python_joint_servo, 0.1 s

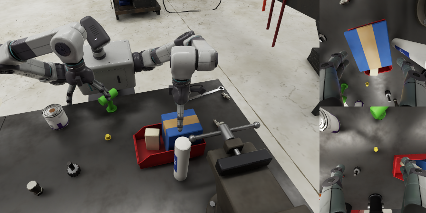R joints 159 19 -93 86 135 -106 -18, 551 -34 1151, 0 0 -100, 0 100 0, 126, tips 0 -75 146, 12 74 147, -12 74 147. L joints -25 146 62 54 -61 109 -1, 683 297 1116, 1 1 -100, 95 -30 1, 114, tips 0 66 146, 12 -65 147, -12 -64 147. Torso joints 87. Camera 1171 127 1674, -69 13 -71, 22 97 -3
right.servo_j([2.776, 0.339, -1.615, 1.493, 2.355, -1.846, -0.321])
right.gripper.move(0.126)
right.move_thumb(0.000, -0.075, 0.146)
right.move_index(0.012, 0.074, 0.147)
right.move_middle(-0.012, 0.074, 0.147)
left.servo_j([-0.437, 2.543, 1.076, 0.950, -1.070, 1.902, -0.025])
left.gripper.move(0.114)
left.move_thumb(0.000, 0.066, 0.146)
left.move_index(0.012, -0.065, 0.147)
left.move_middle(-0.012, -0.064, 0.147)
torso.move(0.087)

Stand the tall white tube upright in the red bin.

left.servo_j([-0.452, 2.545, 1.205, 1.026, -1.280, 1.917, -0.173])
left.gripper.move(0.098)
left.move_thumb(0.000, 0.059, 0.146)
left.move_index(0.012, -0.054, 0.147)
left.move_middle(-0.012, -0.053, 0.147)
